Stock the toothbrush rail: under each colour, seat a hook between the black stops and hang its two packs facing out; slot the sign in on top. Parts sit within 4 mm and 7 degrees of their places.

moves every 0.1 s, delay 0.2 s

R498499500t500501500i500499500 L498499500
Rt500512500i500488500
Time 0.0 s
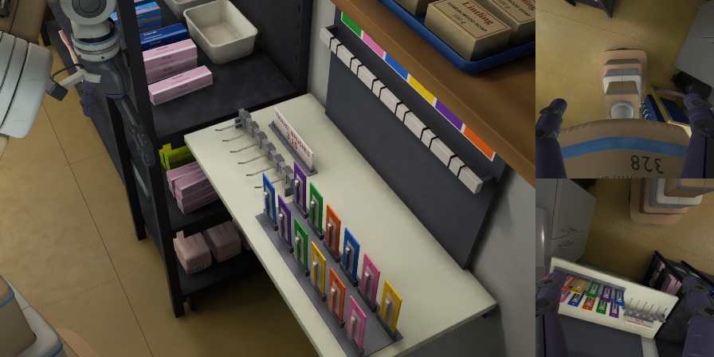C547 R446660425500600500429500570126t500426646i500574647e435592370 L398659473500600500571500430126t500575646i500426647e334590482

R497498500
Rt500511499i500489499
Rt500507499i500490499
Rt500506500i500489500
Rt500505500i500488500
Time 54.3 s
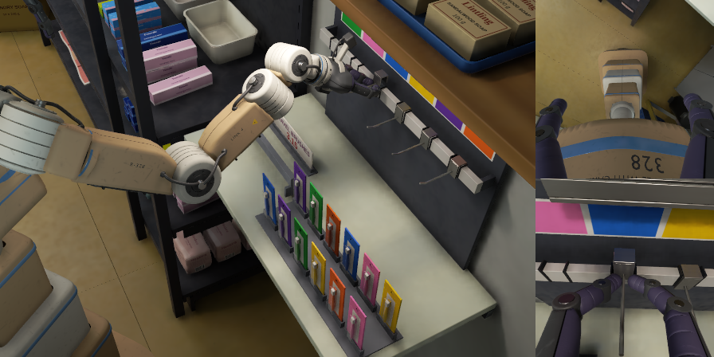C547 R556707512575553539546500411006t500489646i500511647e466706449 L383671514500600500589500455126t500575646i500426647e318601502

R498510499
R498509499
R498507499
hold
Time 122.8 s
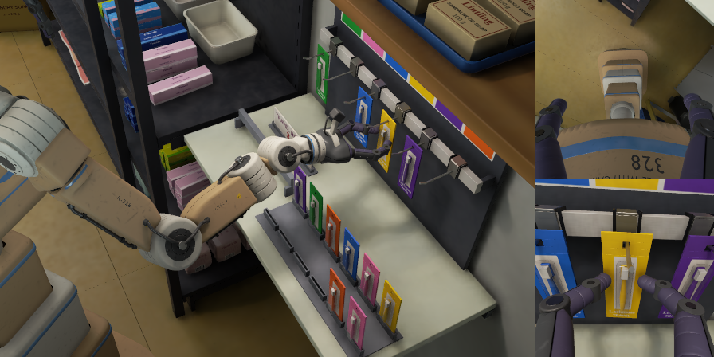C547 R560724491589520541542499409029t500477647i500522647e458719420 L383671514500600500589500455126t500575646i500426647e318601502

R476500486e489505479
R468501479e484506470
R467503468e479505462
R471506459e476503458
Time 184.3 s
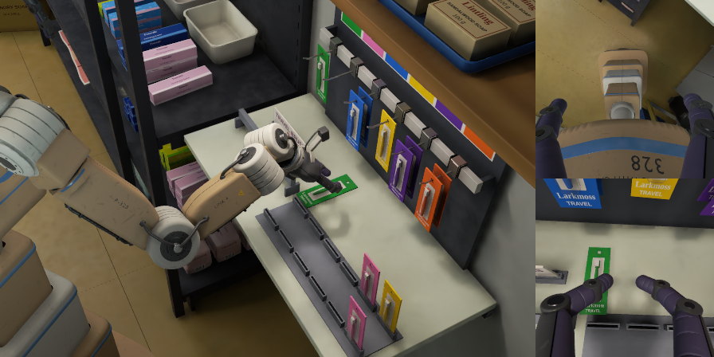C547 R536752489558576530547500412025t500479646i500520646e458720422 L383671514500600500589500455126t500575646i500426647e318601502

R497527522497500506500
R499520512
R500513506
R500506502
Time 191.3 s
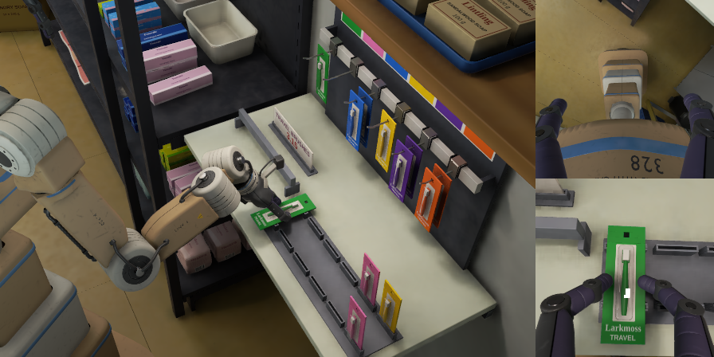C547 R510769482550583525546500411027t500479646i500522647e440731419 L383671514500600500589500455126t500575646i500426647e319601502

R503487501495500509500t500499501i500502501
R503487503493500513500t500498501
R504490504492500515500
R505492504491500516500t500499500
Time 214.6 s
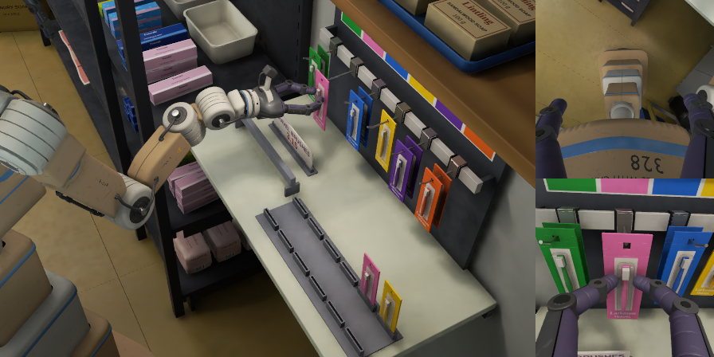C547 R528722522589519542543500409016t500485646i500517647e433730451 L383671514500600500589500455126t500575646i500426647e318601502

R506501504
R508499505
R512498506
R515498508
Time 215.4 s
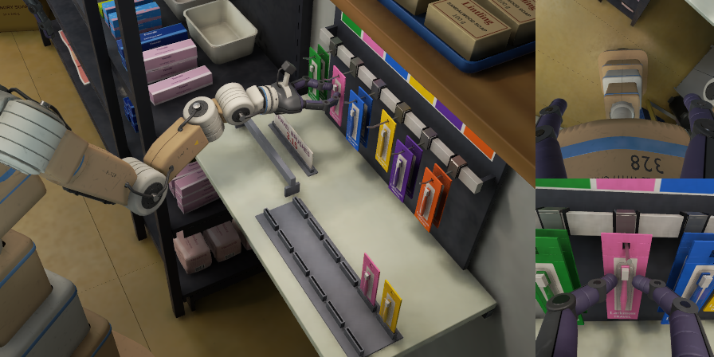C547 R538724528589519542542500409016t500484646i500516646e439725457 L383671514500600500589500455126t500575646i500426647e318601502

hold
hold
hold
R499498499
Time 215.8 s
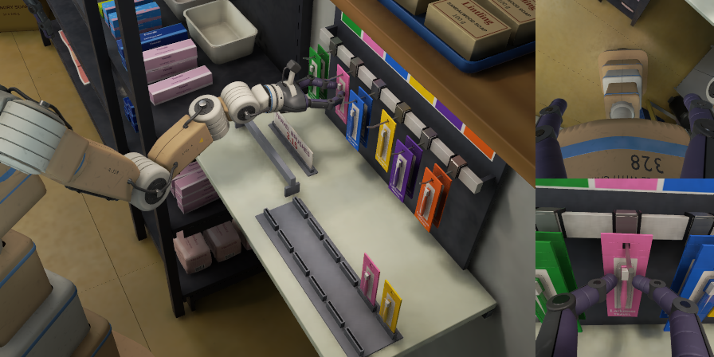C547 R540724529589519542542501409016t500484646i500516646e440723458 L383671514500600500589500455126t500575646i500426647e318601502

R499499500i500497498
R499499500t500501500i500499500
Rt500499500i500501500
Rt500496500i500503500
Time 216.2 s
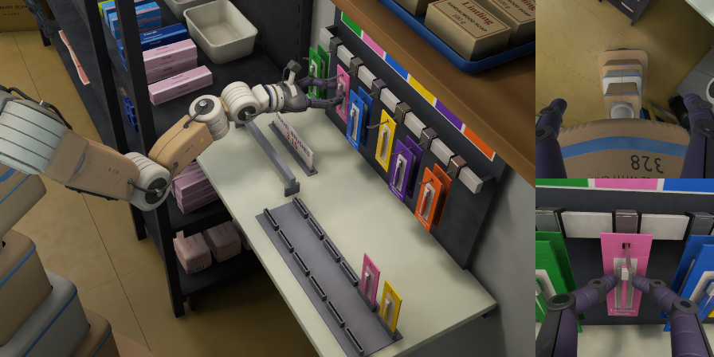C547 R540724529589519542543501409016t500484646i500516646e441723458 L383671514500600500589500455126t500575646i500426647e318601502

Rt500494500i500505500
Ri500505500
hold
hold
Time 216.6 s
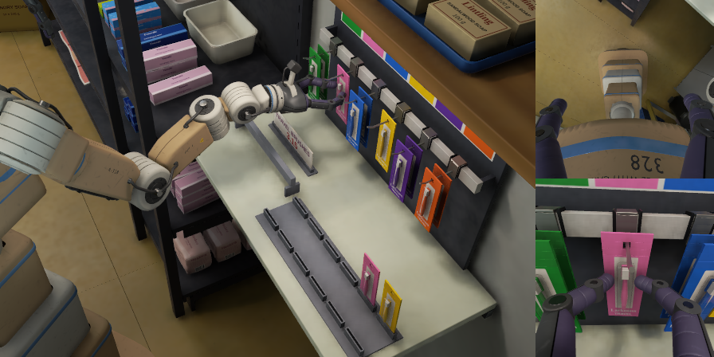C547 R540724529589520542543501409024t500479646i500520646e441723458 L383671514500600500589500455126t500575646i500426647e318601502

hold
hold
R493498496
R486499492
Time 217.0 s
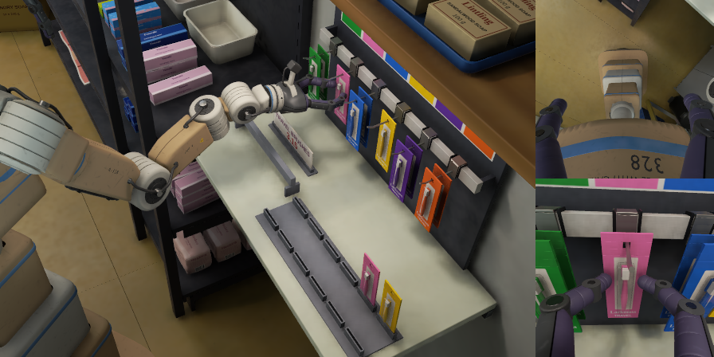C547 R540724529589520542543500409028t500477646i500522647e441723458 L383671514500600500589500455126t500575646i500426647e318601502

R476499485e488513484
R469500477e483518476
R474503465e483519467
R485506455
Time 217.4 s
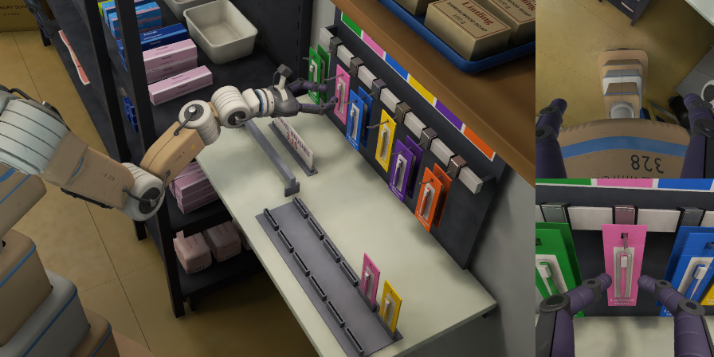C547 R534725525589520542543500410028t500477646i500522647e437726455 L383671514500600500589500455126t500575646i500426647e318601502

R497506448
R503507445500499499500
R504507446
R504507447
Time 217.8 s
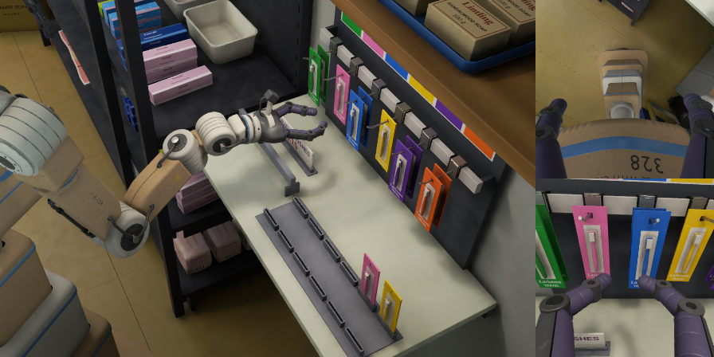C547 R529728506589520542543501410028t500477646i500522647e431734438 L383671514500600500589500455126t500575646i500426647e319601502

R504506446e498497449
R505506447
R505507447500499499500
R505507447
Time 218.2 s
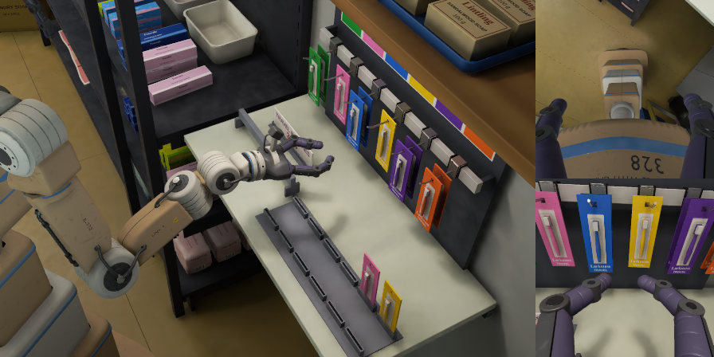C547 R531731483588519543544500410028t500477646i500522647e429734417 L383671514500600500589500455126t500575646i500426647e318601502

R504507446
R504507447
R504507446500499499500
R505507447e495481467
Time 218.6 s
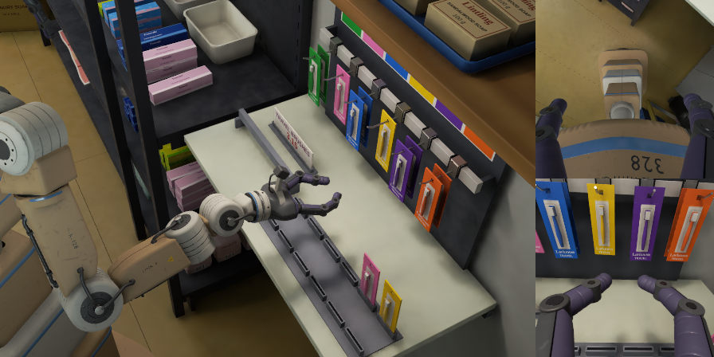C547 R533735461588518544545500410028t500477646i500522647e426730398 L383671514500600500589500455126t500575646i500426647e319601502

R505507447e496481470
R505507447
R505511447500500500500
R506514452
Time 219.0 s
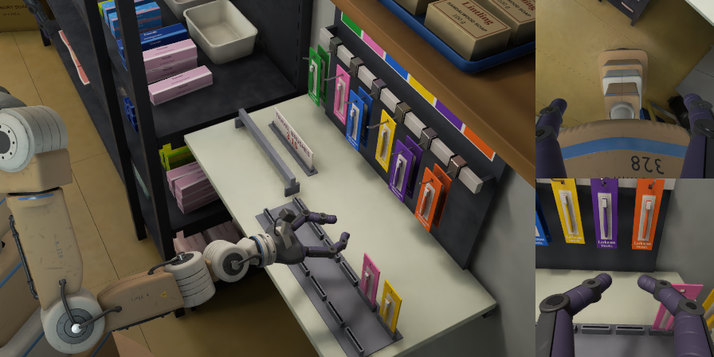C547 R535739439588518545546500411028t500477646i500522647e423722384 L383671514500600500589500455126t500575646i500426647e319601502

R508523465
R509529479500500499500
R507525492
R504517498500500500500
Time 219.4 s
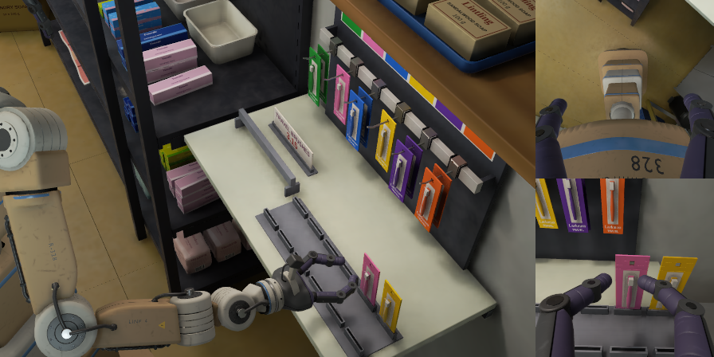C547 R539747421587518545546500411028t500477646i500522647e423718378 L383671513500600500589500455126t500575646i500426647e319601502

R501507501
hold
hold
hold
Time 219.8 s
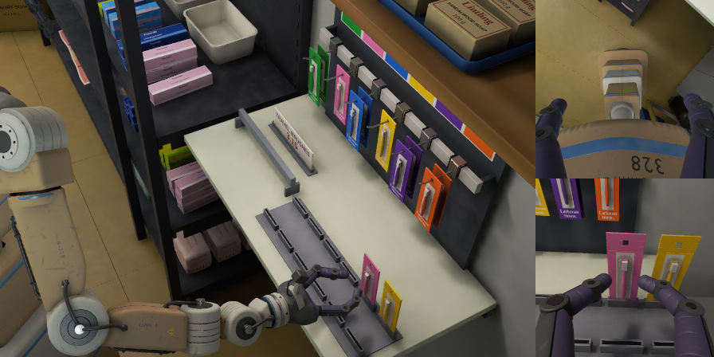C547 R541754421587517546546500411028t500477646i500522647e426720382 L383671514500600500589500455126t500575646i500426647e318601503

R504500502
R509502504
R511503506
R512502506
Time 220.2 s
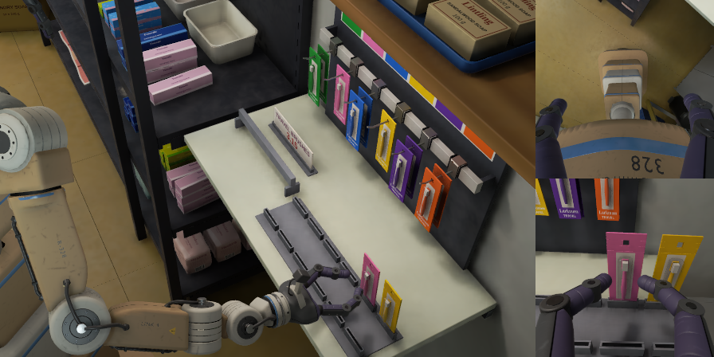C547 R542754421587517545546500411028t500477646i500522647e427720382 L383671514500600500589500455126t500575646i500426647e319601502

R510501506
R508499505500500501500
R504498502
hold
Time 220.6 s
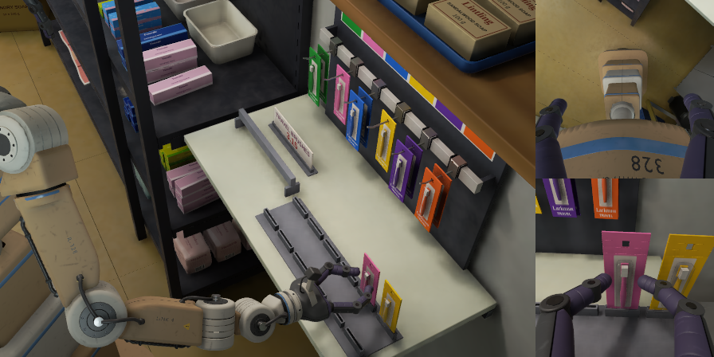C547 R547756424587517546546500411028t500477646i500522647e433721385 L383671514500600500589500455126t500575646i500426647e318601502

hold
Rt500506500i500495500
hold
Rt500506500i500495500
Rt500506500i500495500
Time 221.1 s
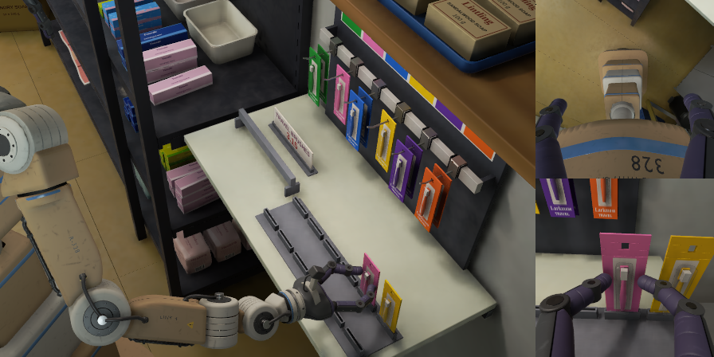C547 R548756424587518546546500411027t500478646i500522647e434721386 L383671514500600500589500455126t500575646i500426647e318601502

Rt500506500i500495500
Rt500502499i500498499
Rt500503498i500494498
Ri500494497
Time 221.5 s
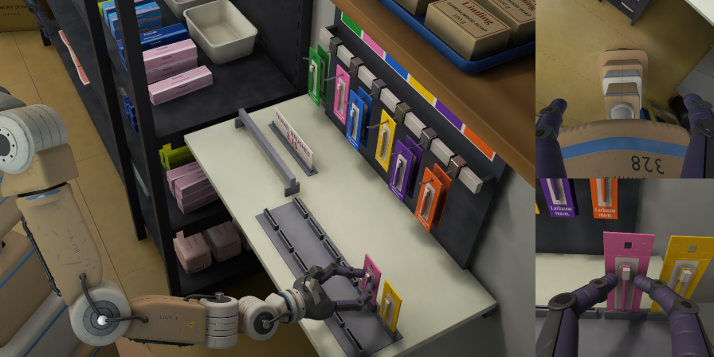C547 R548756424587518546546500411016t500485647i500517647e434721386 L383671514500600500589500455126t500575646i500426647e318601502

Rt500505499i500493498
Rt500505499
hold
R498497500
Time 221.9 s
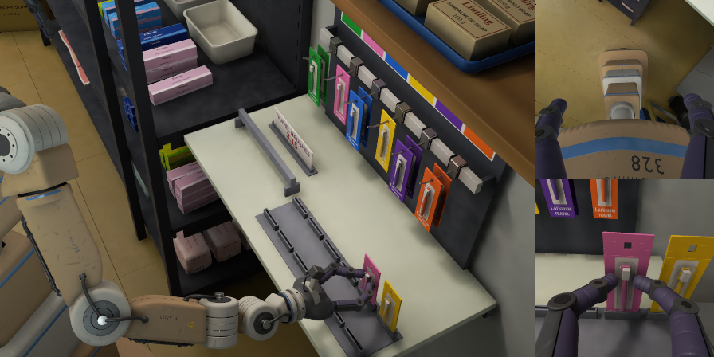C547 R548756424587518545546500411015t500485646i500517647e434721386 L383671514500600500589500455126t500575646i500426647e318601502

R498492500
R499484500
R499474500
R498466501
R495460509e497490487
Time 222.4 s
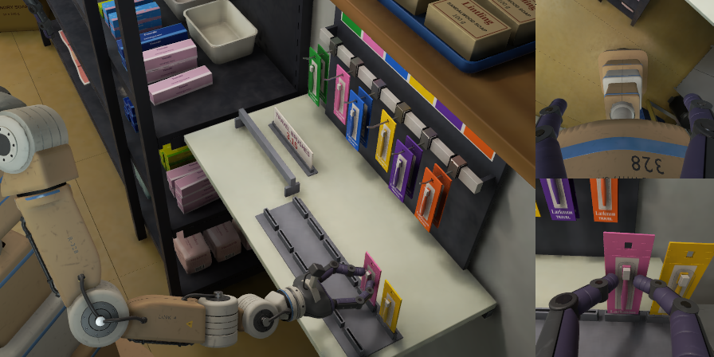C547 R548753424587518545546500411015t500485647i500517647e433720385 L383671514500600500589500455126t500575646i500426647e318601502

R491460521e497493491
R487470536
R483483547
R482490552500500500500
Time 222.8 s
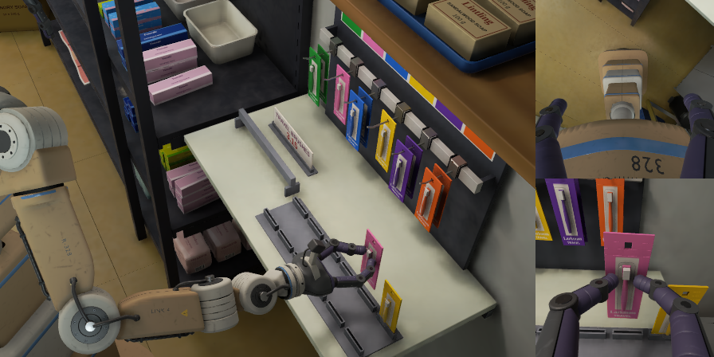C547 R546739428587518545546500411015t500485647i500517647e432717380 L383670514500600500589500455126t500575646i500426647e318601503

R481491552
R481491551500500500500
R481491551e502516528
R481491552500500500500e503516532
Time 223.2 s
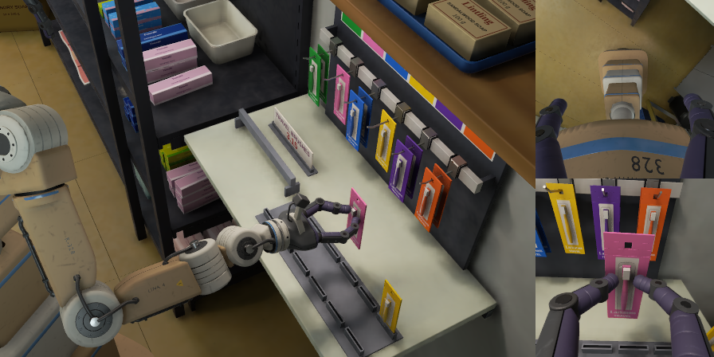C547 R540734449587519545546500411015t500485647i500517647e430723388 L383671514500600500589500455126t500575646i500426647e319601503

R481490553e502516538
R481490553e500516543
R480491553500500500500e499514547
R480491553e498511549
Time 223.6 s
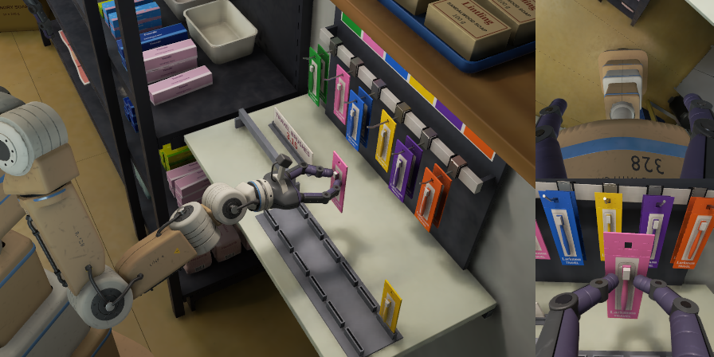C547 R533731471587519545545500411015t500485647i500517647e430730401 L383671514500600500589500455126t500575646i500426647e319601502

R481491551500501500500e497507551
R481491552500501501500e496504554
R481491551e496501552
R483491549
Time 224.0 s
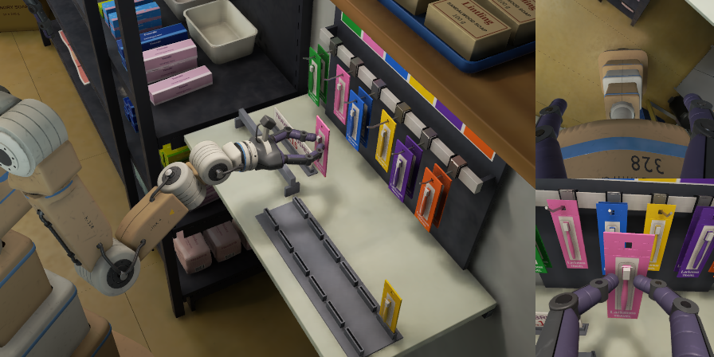C547 R525727493588519544545500411015t500485647i500517647e429735421 L383671514500600500589500455126t500575646i500426647e319601502

R488492543
R496494531
R504496517
R505498506
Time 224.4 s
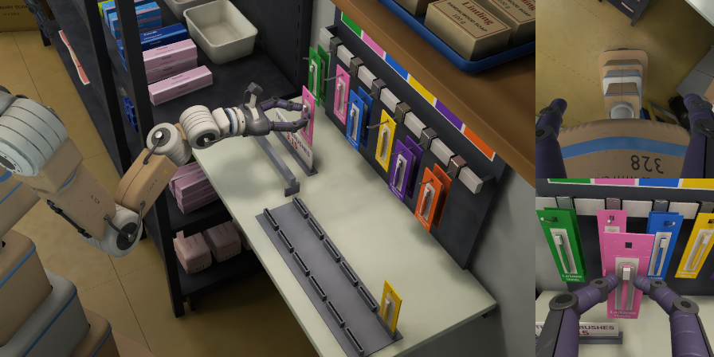C547 R520725514588520544545500410015t500485647i500517647e428734441 L383671514500600500589500455126t500575646i500426647e319601502

hold
R499497499500500500500
R498497499
hold
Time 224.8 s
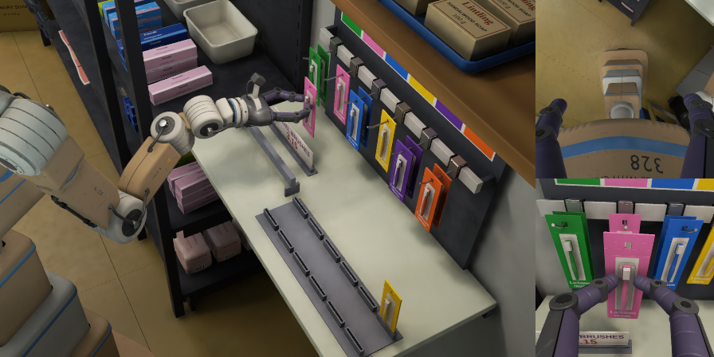C547 R521724519588520544545500410015t500485647i500517647e429733446 L383671514500600500589500455126t500575646i500426647e319601502

hold
R501496501499500499500
R504494503
R507494505499500499500
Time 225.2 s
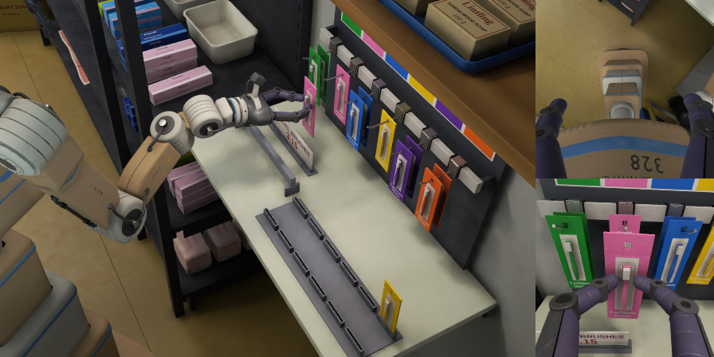C547 R521724519588520544545500410015t500485647i500517647e429733446 L383671514500600500589500455126t500575646i500426647e318601502

R508495506
R508495505
R507497504
R506498504
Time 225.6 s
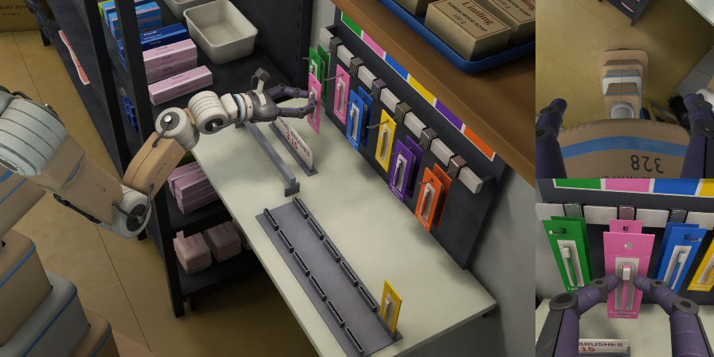C547 R524723521588520543544499410015t500485647i500517647e431731448 L383671514500600500589500455126t500575646i500426647e319601502

R505498504
R505499503
R506500503
R506501503
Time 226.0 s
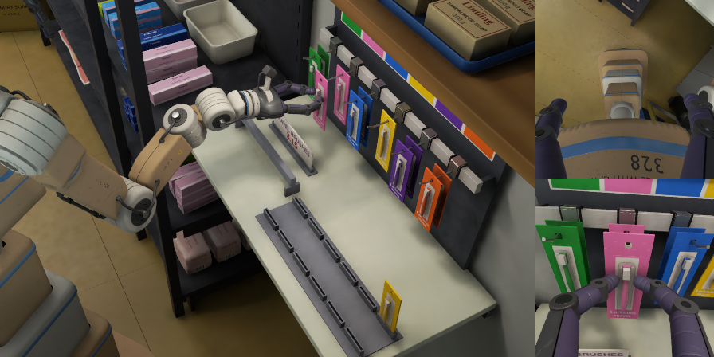C547 R528723522588520543544499410015t500485647i500517647e434730450 L383671514500600500589500455126t500575646i500426647e318601502

R506501503
R508500504
R509498505
R508499505
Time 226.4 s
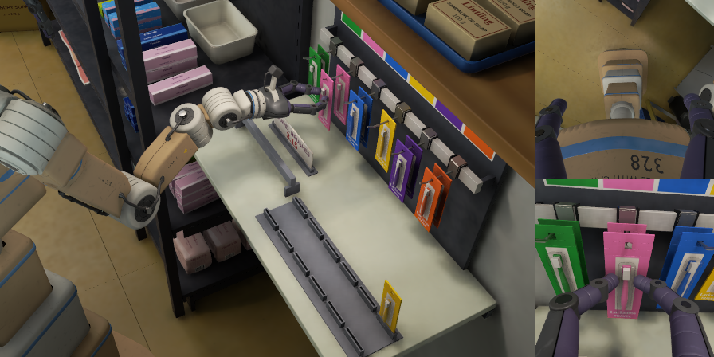C547 R531724524588520543544499410015t500485647i500517647e435728451 L383671514500600500589500455126t500575646i500426647e318601502

R506499504
hold
hold
R498498499
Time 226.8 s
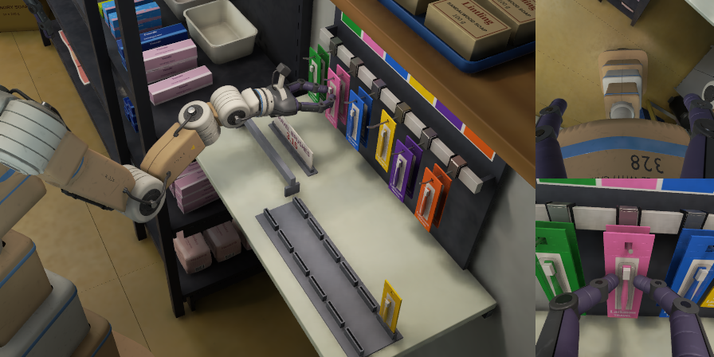C547 R535724526588520543544499410015t500485647i500517647e438726454 L383671514500600500589500455126t500575646i500426647e318601502

hold
hold
R499499499
Rt500503499i500495499
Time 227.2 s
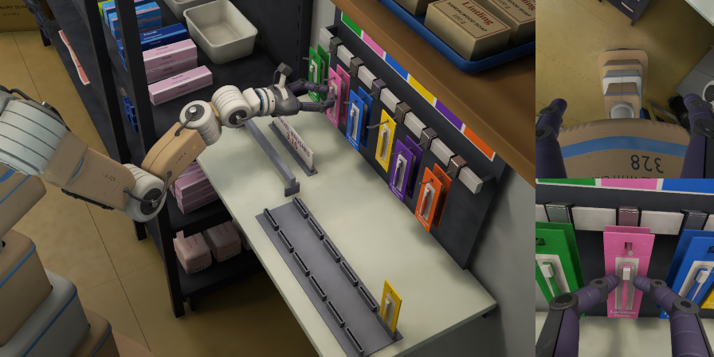C547 R535724526588520543544499410015t500485647i500517647e438726454 L383671514500600500589500455126t500575646i500426647e318601502

R498499499t500501500i500498500
Rt500499500i500501500
R498499500t500497500i500503500
Rt500495500i500505500
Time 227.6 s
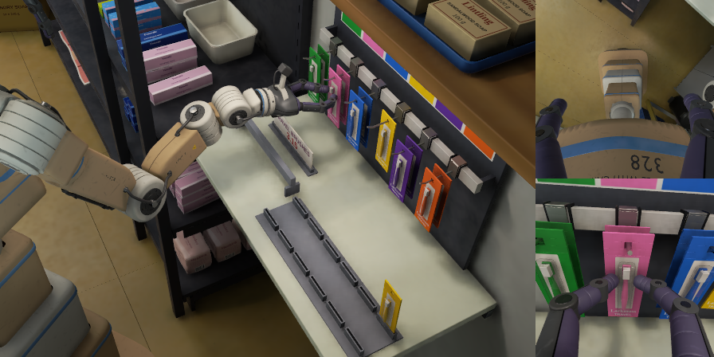C547 R535724526588520543544499410016t500485647i500517647e438726454 L383671514500600500589500455126t500575646i500426647e318601502

Rt500492499i500506499
Rt500495499i500503499
hold
Ri500499500
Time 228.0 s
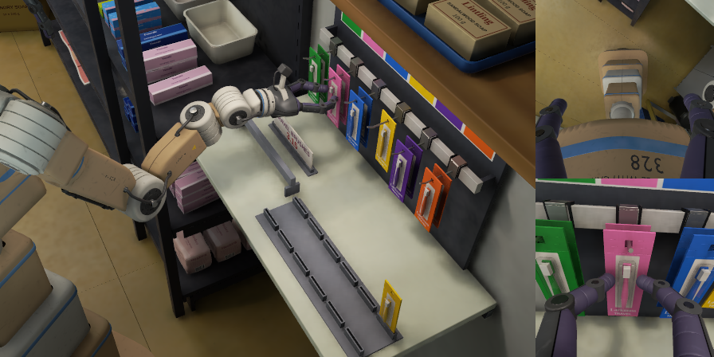C547 R535725526588520543544499410025t500480647i500521647e438726454 L383671514500600500589500455126t500575646i500426647e318601502

hold
hold
R493499496
R488499491
R482501481e491511482
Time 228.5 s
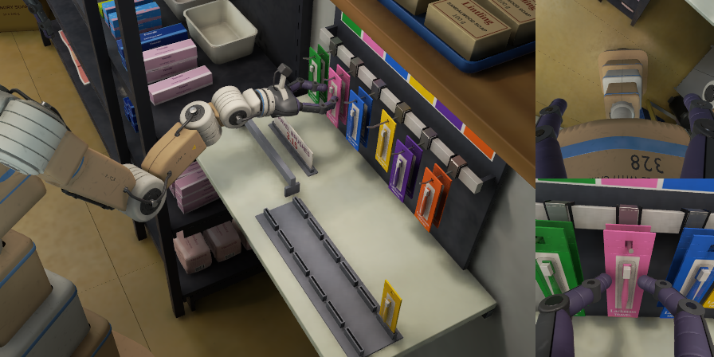C547 R535725526588520543544499410028t500477646i500522646e438726454 L383671514500600500589500455126t500575646i500426647e318601502

R481502469e489514471
R489505457e491514461
R500505450e496511456
R506505448e499507454
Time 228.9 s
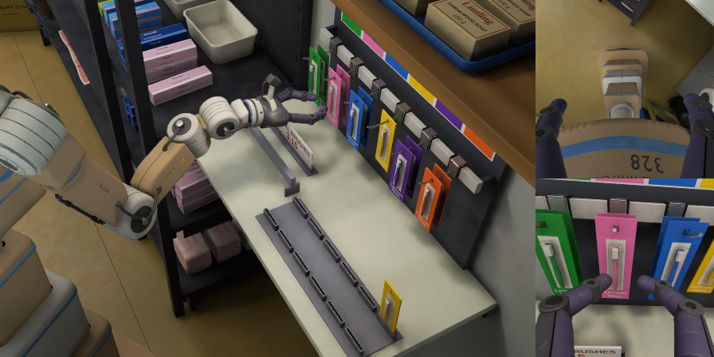C547 R528726517588520544545499411028t500477646i500522646e434731446 L383670514500600500589500455126t500575646i500426647e318601502

R507505447501500499500
R507506447
R507506448
R507505447
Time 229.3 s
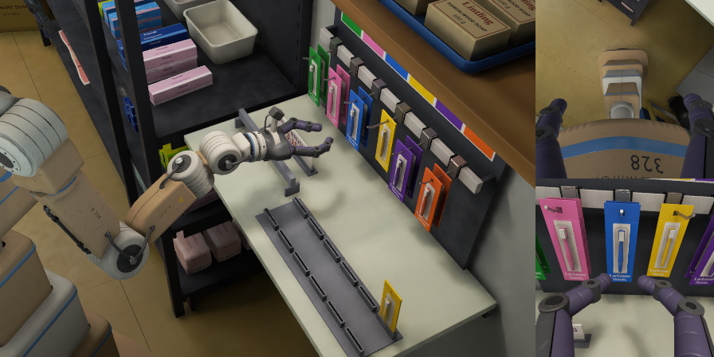C547 R531729495588519544545499411028t500477646i500522646e432734427 L383671514500600500589500455126t500575646i500426647e319601502

R507505447
R508505447
R508505448501499499500e498485458
R507506446
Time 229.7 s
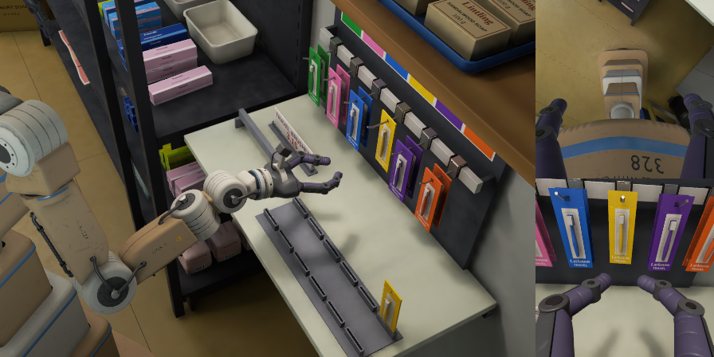C547 R534732473588519544545499411028t500477646i500522646e430732408 L383671514500600500589500455126t500575646i500426647e318601502

R507506447
R507506447
R507505447
R507505447
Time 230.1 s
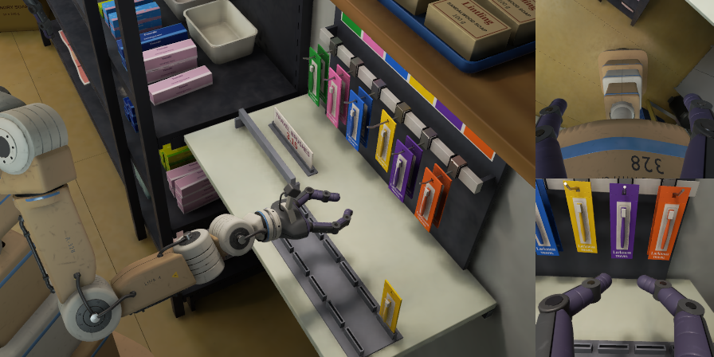C547 R538735451588518545546500411028t500477646i500522646e428726391 L383671514500600500589500455126t500575646i500426647e318601502

R508505447
R508506446501499500500
R507506447
R508509448500500499500e507484486
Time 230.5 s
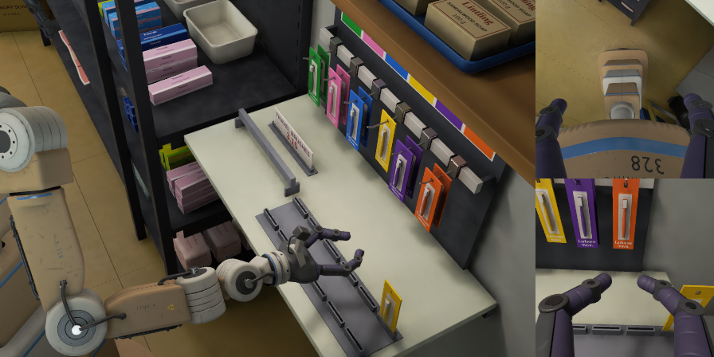C547 R541738429587518545546500411028t500477646i500522646e426720381 L383671514500600500589500455126t500575646i500426647e318601503

R509513453
R510522466
R510528480
R507524492500500500500
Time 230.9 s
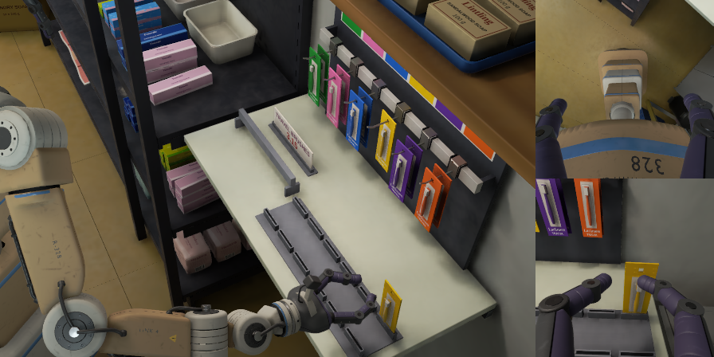C547 R545744408587517546547500412028t500477646i500522646e429713376 L383671514500600500589500455126t500575646i500426647e318601503

R504515499
R501507501
hold
hold
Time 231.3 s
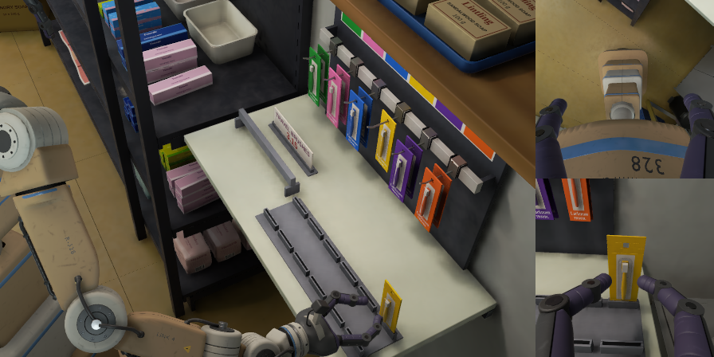C547 R549753405587517546547500412028t500477646i500522646e435714379 L383671514500600500589500455126t500575646i500426647e318601503

hold
R503501502
R508503504
R512503506
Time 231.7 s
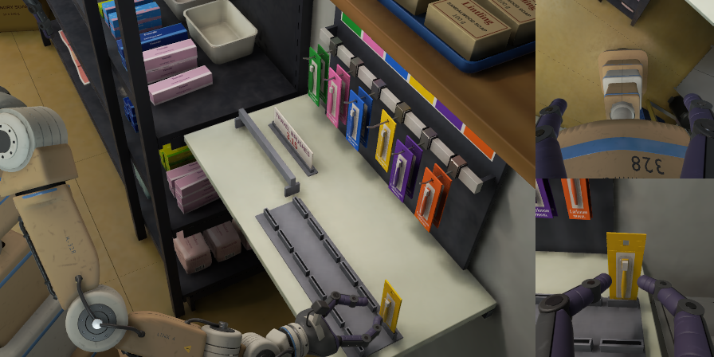C547 R549754405587517546547500412028t500477646i500522646e435715380 L383671514500600500589500455126t500575646i500426647e318601503

R513502507
R511500506500501501500
R507499505
R503498503
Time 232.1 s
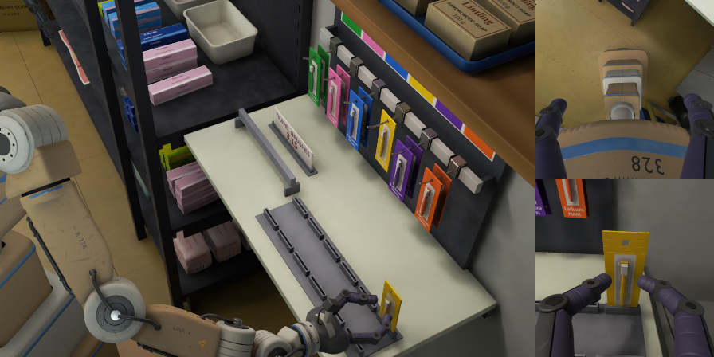C547 R554756408587517546547500412028t500477646i500522646e441715384 L383671514500600500589500455126t500575646i500426647e318601503

R500498500
hold
Rt500505500i500495500
hold
Ri500495500
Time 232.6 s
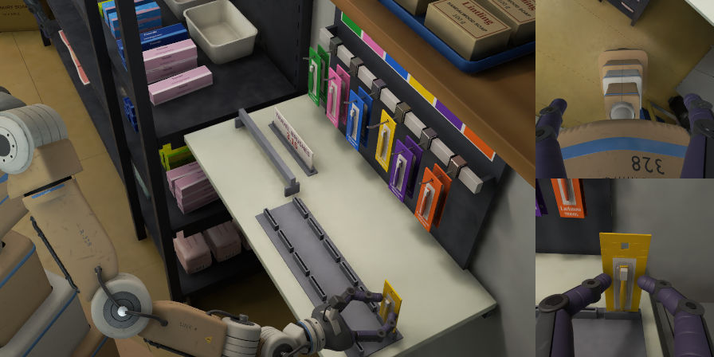C547 R556756409587518545546500411028t500477646i500522646e444715385 L383671514500600500589500455126t500575646i500426647e318601503

Rt500505500i500495500
Ri500495500
Rt500499500i500498500
Rt500502499i500495498
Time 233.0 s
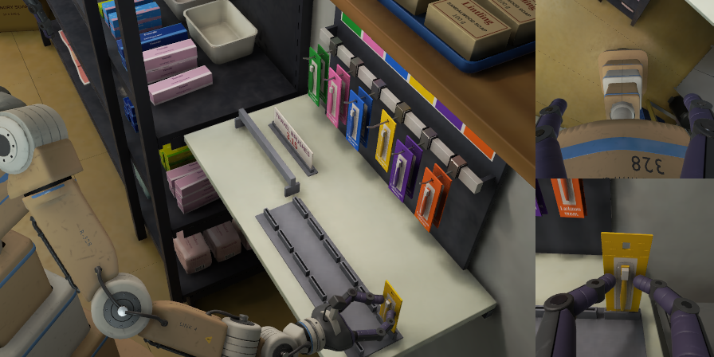C547 R556756409587518545546500411017t500483646i500517647e444715385 L383671514500600500589500455126t500575646i500426647e318601503

hold
Rt500505498i500495498
Rt500505499
hold
Rt500504499
hold
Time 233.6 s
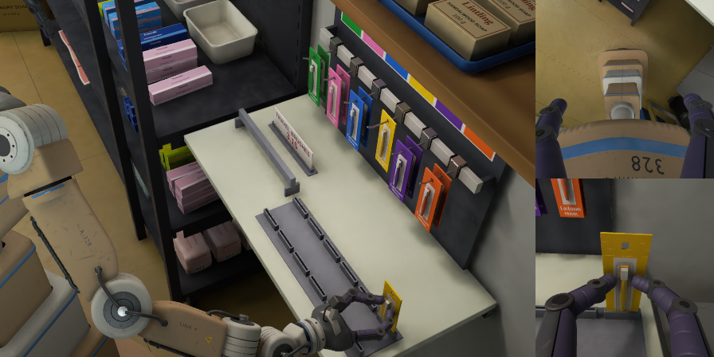C547 R556756409587518545546500411015t500483646i500515646e444715385 L383671514500600500589500455126t500575646i500426647e318601503

R498497500
R498492500
R498485500
R498474500
R498466502
